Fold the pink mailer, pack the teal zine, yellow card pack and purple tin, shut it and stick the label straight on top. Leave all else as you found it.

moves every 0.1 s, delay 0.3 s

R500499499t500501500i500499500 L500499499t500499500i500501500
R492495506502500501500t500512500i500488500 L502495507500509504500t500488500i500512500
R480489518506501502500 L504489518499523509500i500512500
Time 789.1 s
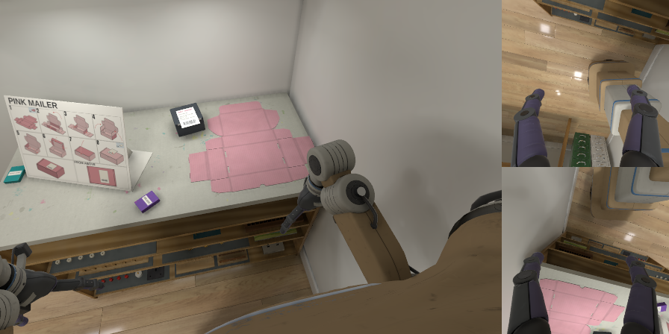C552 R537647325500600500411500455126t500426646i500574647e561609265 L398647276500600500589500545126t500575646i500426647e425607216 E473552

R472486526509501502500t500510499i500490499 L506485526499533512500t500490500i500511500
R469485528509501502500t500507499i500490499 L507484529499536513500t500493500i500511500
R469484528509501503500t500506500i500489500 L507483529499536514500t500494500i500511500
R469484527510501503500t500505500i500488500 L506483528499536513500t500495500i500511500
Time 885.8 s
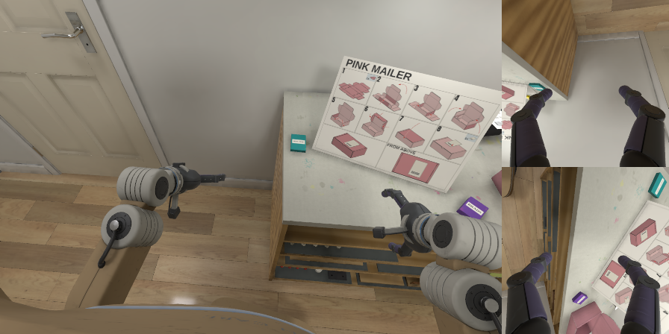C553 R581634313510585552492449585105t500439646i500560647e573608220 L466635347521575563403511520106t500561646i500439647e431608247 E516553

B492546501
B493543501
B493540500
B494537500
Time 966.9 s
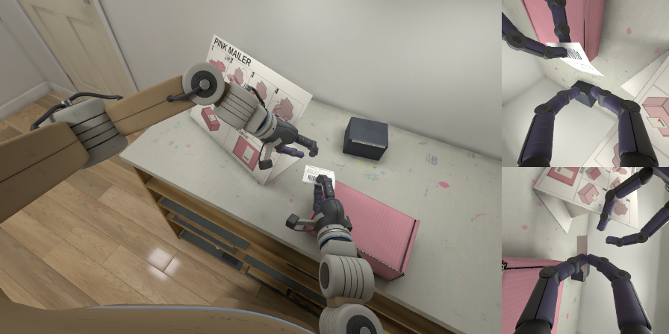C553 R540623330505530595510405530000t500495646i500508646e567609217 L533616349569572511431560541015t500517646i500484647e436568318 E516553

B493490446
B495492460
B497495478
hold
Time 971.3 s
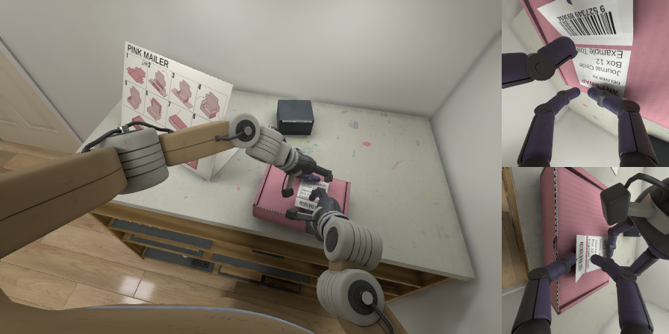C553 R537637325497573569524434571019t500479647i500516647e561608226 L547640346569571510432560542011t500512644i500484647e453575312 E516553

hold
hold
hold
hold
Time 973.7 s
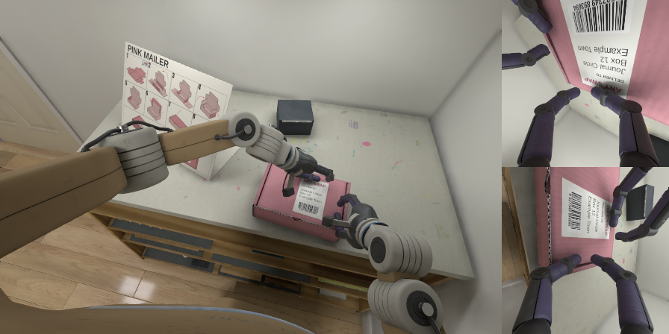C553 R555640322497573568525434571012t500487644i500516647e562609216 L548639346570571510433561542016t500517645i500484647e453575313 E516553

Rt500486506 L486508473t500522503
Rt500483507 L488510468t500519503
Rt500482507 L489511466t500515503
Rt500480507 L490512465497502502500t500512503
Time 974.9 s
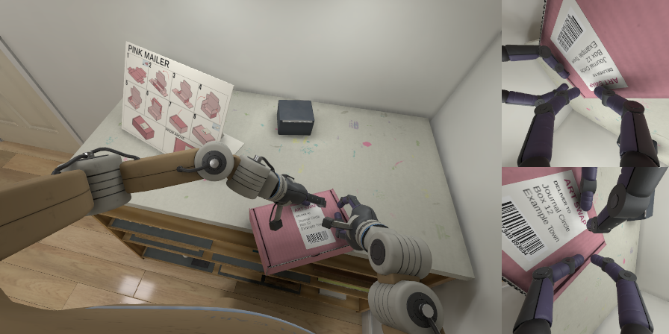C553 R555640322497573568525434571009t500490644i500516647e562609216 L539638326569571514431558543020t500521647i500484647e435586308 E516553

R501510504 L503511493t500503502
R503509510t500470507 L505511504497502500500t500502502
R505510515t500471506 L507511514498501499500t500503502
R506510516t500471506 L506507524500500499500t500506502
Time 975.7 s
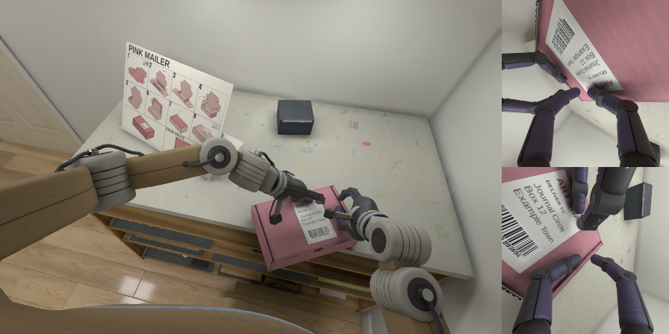C553 R557639328497572569525434571013t500486645i500516647e562608222 L540640333569571512432559544009t500510644i500484647e439584310 E516553

R503509511 L507504517502500500500t500515505
R503510511 L507504517502500499500t500517505
R503510512t500473506 L507505517t500517505
R502510512t500474505 L507505516502499500500t500518505
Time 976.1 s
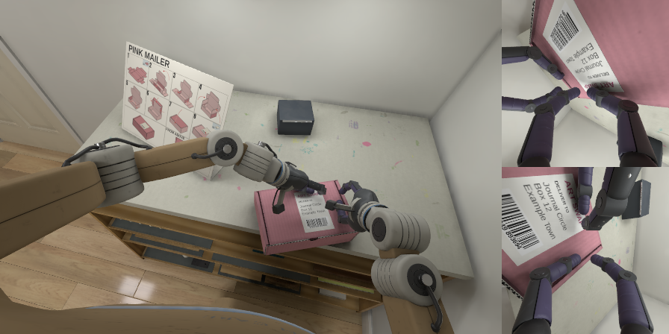C553 R559639332497572569525434571014t500485645i500516647e562608225 L542640338569571513432558545009t500510644i500484647e442582311 E516553

R502510512 L507505516
R502510511 L507505516502500500500t500518506
R503510512 L507506517502500500500t500519506
R503510512t500476506 L506506516502500500500
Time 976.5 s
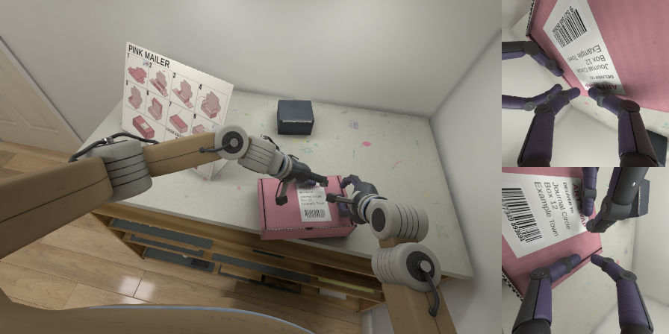C553 R560639337497572569525434571014t500485645i500516647e562607230 L545640345570570515433558546011t500512644i500484647e446580312 E516553

R502510510 L504507511t500518505
Rt500478506 L502507507t500519505
Rt500479506
Rt500480506
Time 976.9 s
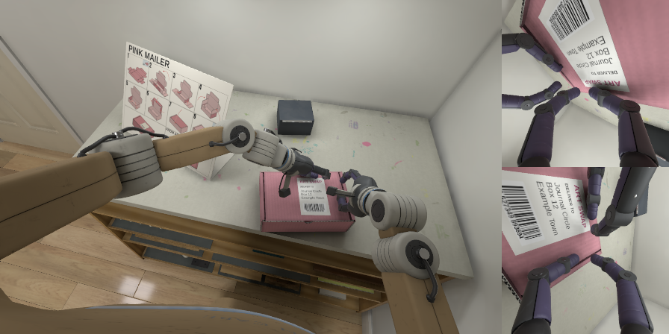C553 R561639341497573569525434571016t500483645i500516647e562606233 L547640350571568517434557548012t500513645i500484647e450577312 E516553

Lt500520505
R501510505t500480505 L501507505500499501500
R502510508t500480505 L502508509501499500500
R503509510t500481505 L502508511502500500500
R502508510 L502508510502500500500t500520506
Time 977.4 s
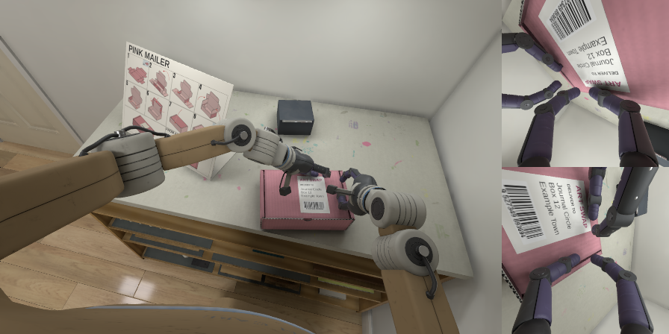C553 R561639341497573569524434571015t500484645i500516647e561606235 L547640351571568517434557548012t500514644i500484647e451577313 E516553

R502508510t500481505 L502507512502500501500
R502508509 L502507511502499501500
R502508507t500482505 L501505510t500521506
L500502508t500521506
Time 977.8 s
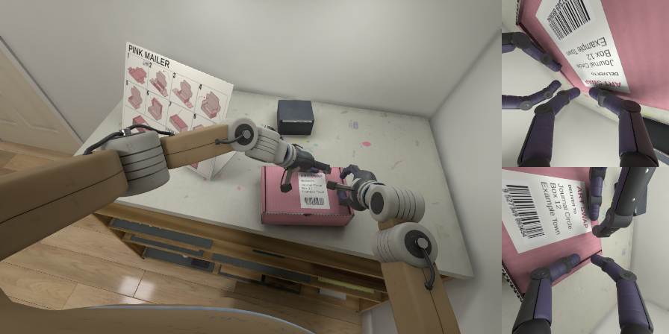C553 R561639344497573569525434571015t500484645i500516647e562605237 L548640354572567519434556550012t500513644i500484647e454576312 E516553

Rt500482505 L499500506
R501508499t500482505 L499499505500500500500
L498498506
L498496504t500515503
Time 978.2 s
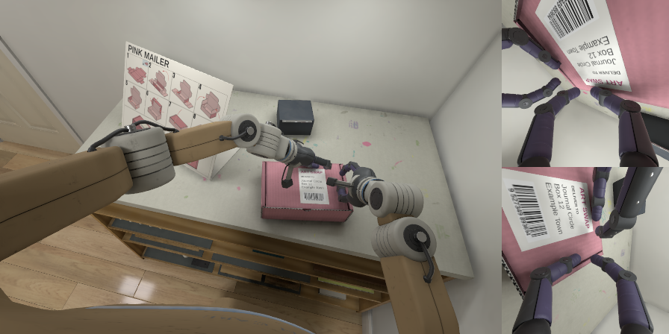C553 R562639346497573569525434571014t500485645i500516647e561605239 L549639357571567521434555551015t500516646i500484647e456574312 E516553

L498493502t500512502
L498488499t500508501
L499488497t500502500
L500492498t500491498
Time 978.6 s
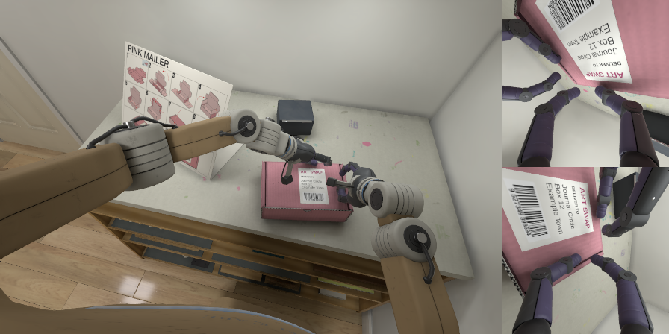C553 R561639346496573569525434571014t500485645i500516647e561605238 L549636359572567521434555551026t500527649i500484647e456573313 E516553

Lt500487497
Lt500489497
hold
Rt500482504
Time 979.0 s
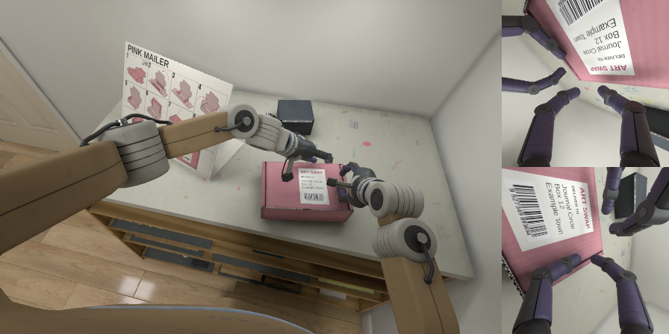C553 R561639345496573569525434571014t500485645i500516647e561605238 L548633358571567521434555551024t500525648i500484647e454573313 E516553

Lt500499500
L500500499
hold
hold
hold
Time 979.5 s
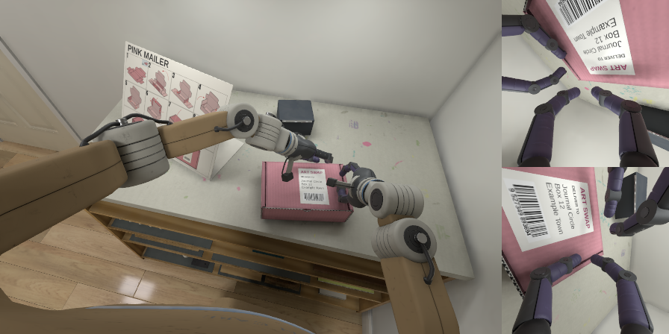C553 R561639345496573569525434571013t500486645i500516647e561605238 L548633358572567521434555551016t500517646i500484647e453573313 E516553

R501498498t500468503i500512500 L498502495498496503500
R500489498t500453500i500524500 L496505490497491505500
R499480498t500451497i500523500 L495505487496489505500e495505498
R500477495500499499500t500459495 L494505488496490505500
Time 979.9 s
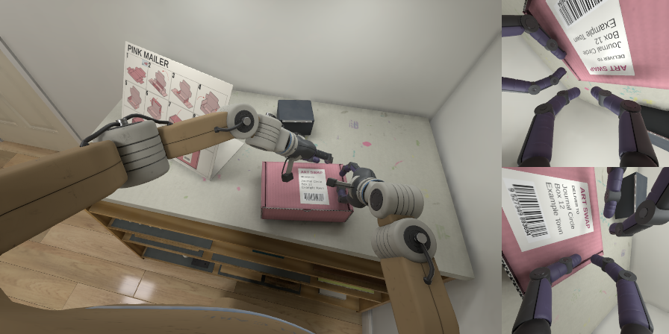C553 R561639345496573569525434571014t500485645i500516647e561605238 L548634358571567521433555550016t500517646i500484647e453573313 E516553

R508482485503497494500 L496508492498494503500
R517487475507494489500t500491497 L499511496
R521489470506491486500t500518504 L501511498
R521490470503491485500t500525505 L501510498500500501500
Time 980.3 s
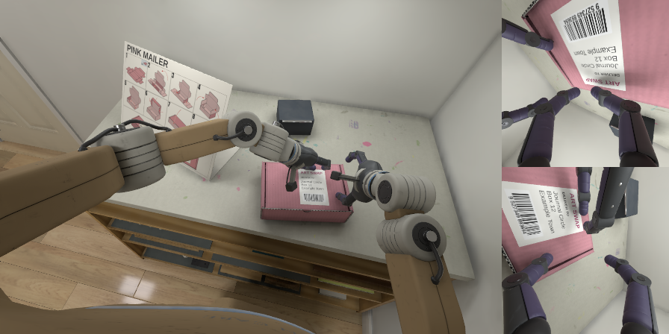C553 R562631344497573569523434571087t500436643i500539647e562605238 L546637353562574527423552537016t500517646i500484647e451575312 E516553

R521490472498492485500t500522504 L501508498
R521490473494492485500t500511501 L500505497t500508504
R521490473490492485500 L500496497t500511505
R520490474489492487500 L498489495t500512505
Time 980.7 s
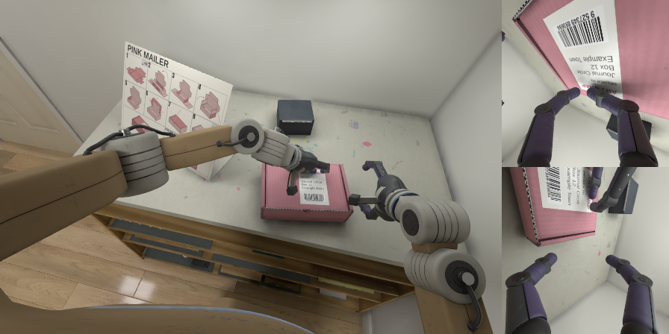C553 R571627332503568573500427568073t500451646i500541647e569608226 L546640354562574528422552536008t500509643i500484647e453576311 E516553

R513493483493495492500 L497489488t500512504
R503497492497498497500 L497494482
L499503485t500498499
L500509494t500495498
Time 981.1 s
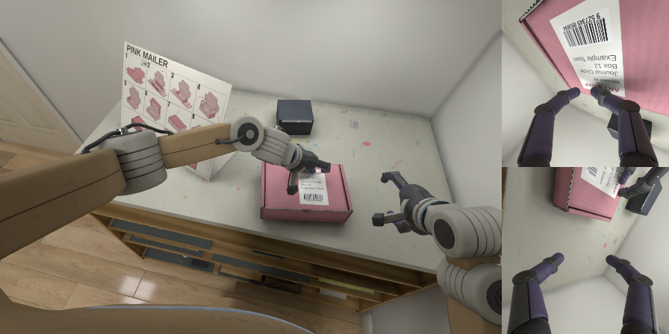C553 R579623321509576565479438575066t500458646i500541647e572608222 L545638352561574528422551536017t500519647i500484647e451576311 E516553

L500512498t500495499
L501511498t500499500
L500508498t500504502
L500504498t500508503
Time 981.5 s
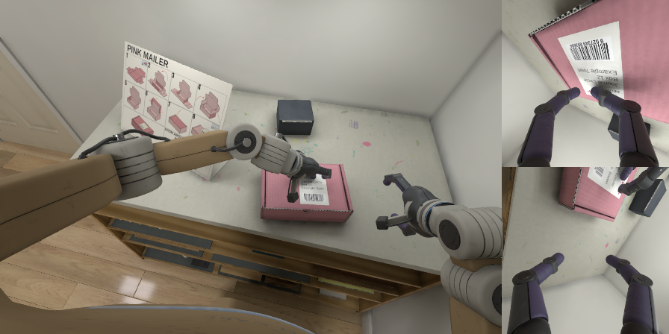C553 R580623320510576564477439576066t500458646i500541647e572608222 L546639348561574528422551536013t500514645i500484647e450578310 E516553

L499496497t500510504
L498489496t500512505
L497489488t500511504
L498494480t500505502
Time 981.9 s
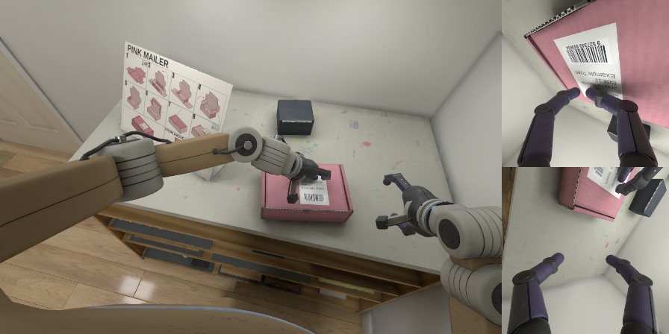C553 R580623320510576564478439576066t500458646i500541647e572608222 L546640348562574528422552536008t500509643i500484647e450579310 E516553

L499503483t500498499
L500509494t500496499
L501511498t500496499
L501511499
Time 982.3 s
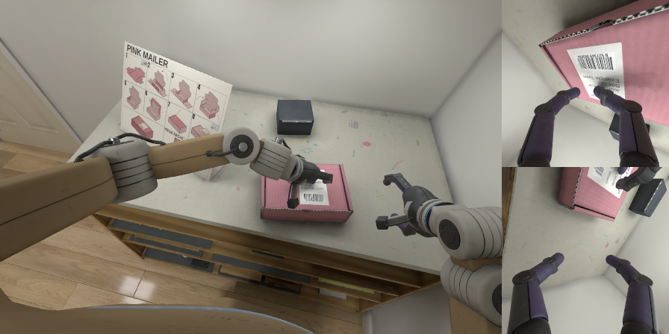C553 R580623320509576564478439576066t500458646i500541647e572608222 L545638342561574527422551536020t500521648i500484647e447580310 E516553

Lt500505502
L501504498t500509503
L500496497t500512504
L499489496t500513505
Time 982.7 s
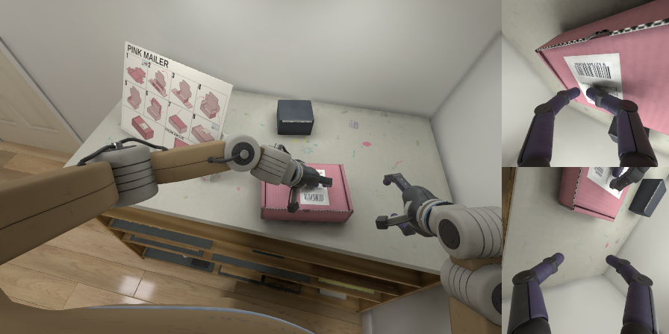C553 R580623320510576564478439576066t500458646i500541647e572608222 L545641343562574528422551536007t500508643i500484647e448581309 E516553

L497489488t500512505
L497494480t500508503
L498502484t500498499
L500509494t500495498
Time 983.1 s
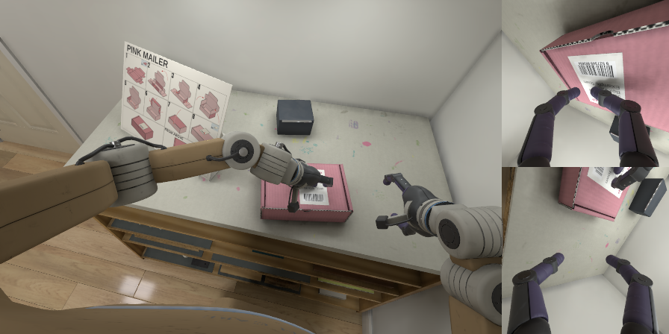C553 R580623320509576564478439576066t500458646i500541647e571608222 L545638341561574527422551536018t500519647i500484647e447581309 E516553

L501512498t500495498
L502511499
L501508499t500504502
L500504498t500508504
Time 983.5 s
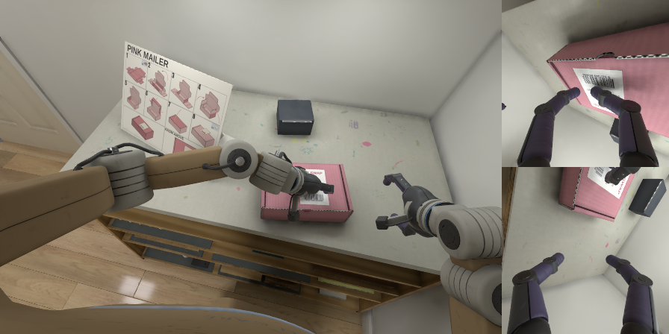C553 R580623320510576564478439576066t500458646i500541647e572608222 L545640336562574528422551536011t500512644i500484647e446583307 E516553

L499496498t500511505
L498489496t500512505
L497489490t500512504
L498494483
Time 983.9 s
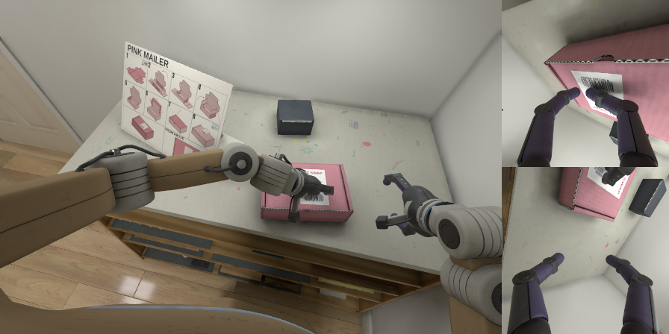C553 R580623320510576564478439576066t500458646i500541647e572608222 L545641336562574528422552536008t500509643i500484647e446583307 E516553

L499502486t500499500
L500509494t500495499
L501511498t500496499
L501511499
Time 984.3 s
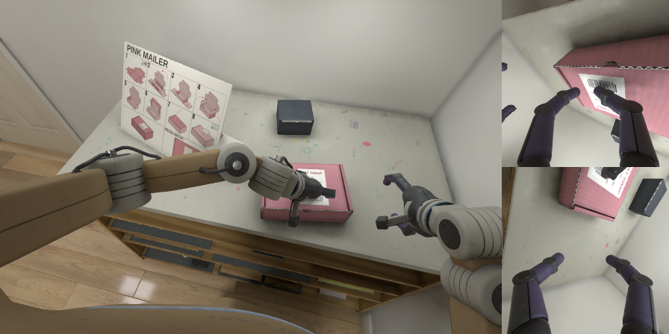C553 R580623320509576564478439576066t500458646i500541647e572608222 L544638331561574527422551536021t500522648i500484647e444584307 E516553

hold
L501506498t500508503
Lt500510504e502498501
Lt500512505
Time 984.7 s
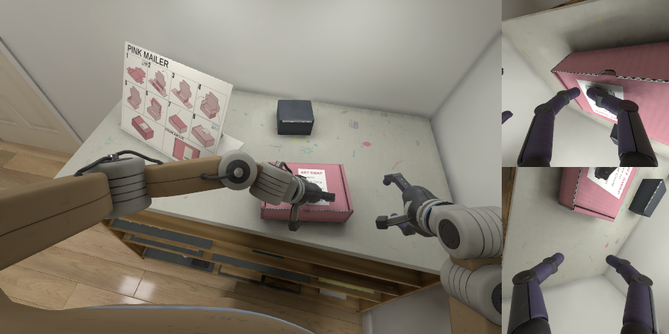C553 R580623320510576564478439576066t500458646i500541647e572608222 L545641332562574528422551536008t500509643i500484647e445585306 E516553

Lt500514506
Lt500515506
Lt500517506
Lt500518506
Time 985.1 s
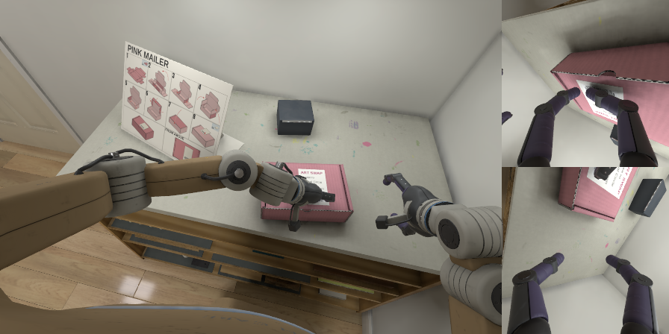C553 R580623321510576564478439576066t500458646i500541647e572608222 L545641332562574528422552536008t500509643i500484647e445585306 E516553

Lt500519507
R500498499 Lt500520507
Lt500521507
Lt500522506
Lt500522506
Lt500523506
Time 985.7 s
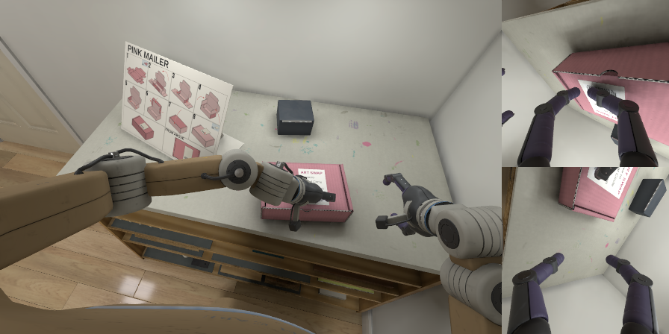C553 R580623321510576564478439576066t500458646i500541647e572608223 L545641332562573528422552536010t500511644i500484647e445585307 E516553

L499502500t500536504i500489500
L499491500t500550500i500477500
L497480501t500555496i500477499
L496474501t500545494i500484499
L488476498t500526495
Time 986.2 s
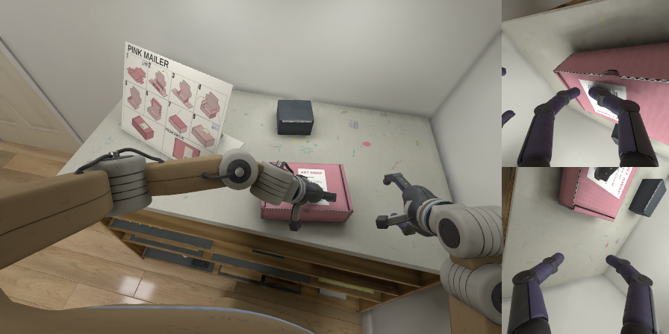C553 R580623321509576564478439576066t500458646i500541647e572608223 L546640331562573527423552536016t500515645i500482647e445584307 E516553

R498498499 L474481494500500501500t500493502i500497500
L463487491500500503500t500476505
L460490491500501504500t500475504
L459491491501501504500t500484501
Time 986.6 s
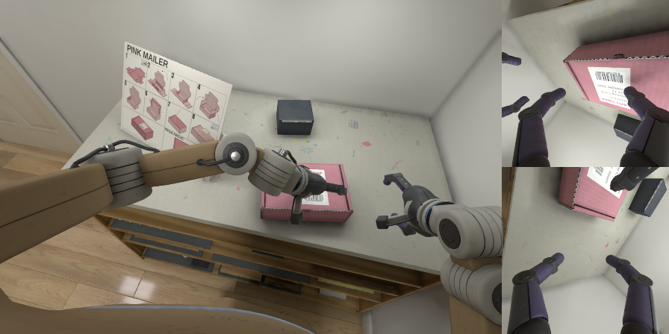C553 R580623320509577564478439576066t500458646i500541647e571608222 L543630331561574527422551536093t500570641i500460646e443582308 E516553

L460491491501499504500t500493500e475494505
L460491491502498505500
L459490491503497506500
L460490490504497507500e488480513
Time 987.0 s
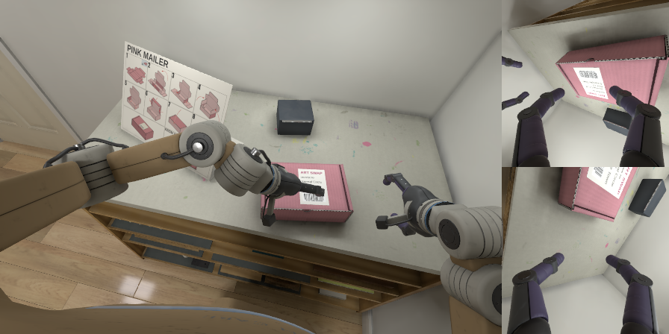C553 R580623320509576564478439576066t500458646i500541647e572608222 L525626327558577528420547537067t500543646i500459647e429582310 E516553

L461491490504497507500e492469519
L468493493503497506500e496472517
L484496497e500485509
L496498499
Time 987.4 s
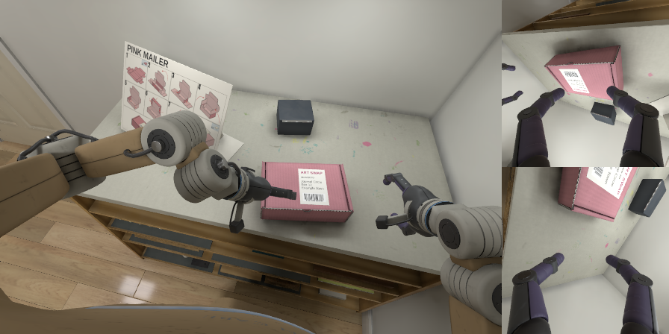C553 R580623320509576564478439576066t500458646i500541647e572608222 L510622323552579534416540536066t500542646i500459647e423578312 E516553

hold
L500499499
hold
hold
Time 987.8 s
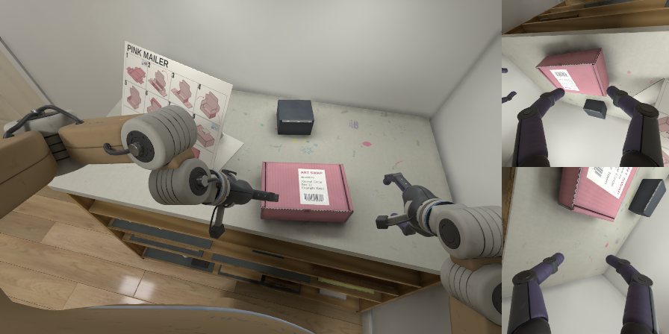C553 R580623320510576564478439576066t500458646i500541647e572608222 L502621322547580537413535535066t500542646i500459647e422571317 E516553

hold
hold
hold
hold
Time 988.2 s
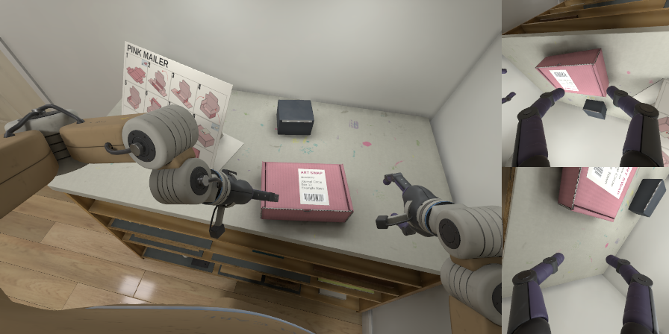C553 R580623320510576564478439576066t500458646i500541647e572608222 L502621322547580537413535535066t500542646i500459647e422571317 E516553

hold
hold
hold
hold
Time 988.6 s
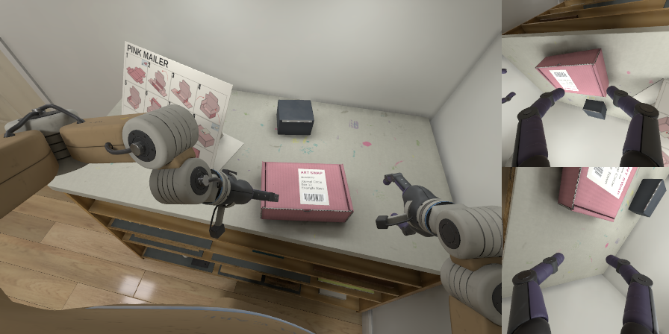C553 R580623320510576564478439576066t500458646i500541647e572608222 L502621322547580537413535535066t500542646i500459647e422571317 E516553

done
